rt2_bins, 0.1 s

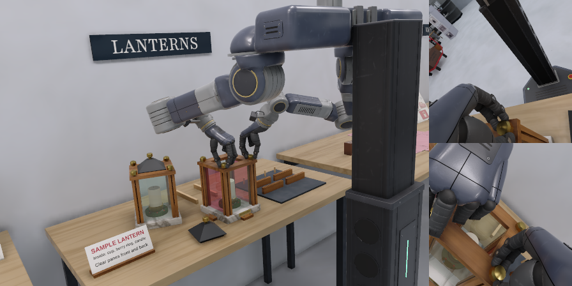R 437 -86 225, 1 1 -100, 99 15 1, 14, tips 8 33 123, 23 61 125, 6 63 125, -10 43 56, -22 41 51. L 442 42 224, 0 -1 -100, 92 40 -1, 13, tips 20 -33 124, 23 -64 125, 5 -60 124, -10 -43 56, -22 -42 51. Base. Camera -504 792 591, 78 -59 -23, -62 -78 -8

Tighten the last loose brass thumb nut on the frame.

0 128 128 127 128 128 127 255 129 128 128 128 128 128 128 128 128 128 128 128 128 128 128 128 128 128 128 128 128 255 128 128 128 128 128 128 128 128 128 128 128 128 128 128 128 128 128 128
